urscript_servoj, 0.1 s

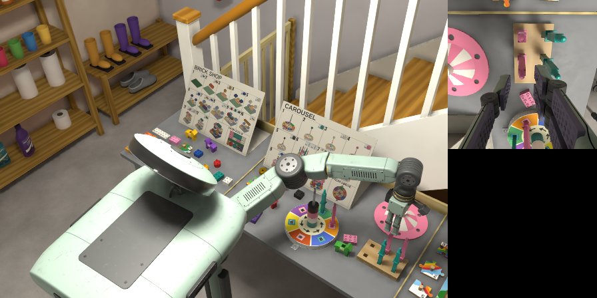R joints 20 111 88 58 73 103 16, 622 -485 183, 0 0 -100, -99 10 0, 30. Torso joints 572. Base. Camera -459 -636 1448, 59 45 -67, 56 -82 -6
servoj([0.3483, 1.9399, 1.5421, 1.0118, 1.2678, 1.7892, 0.2756])
rq_move(191)
set_torso([0.572])
set_base([0.000, 0.000, 0.0000])

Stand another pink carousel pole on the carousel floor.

servoj([0.3376, 1.9256, 1.5462, 1.0343, 1.2737, 1.7717, 0.2683])
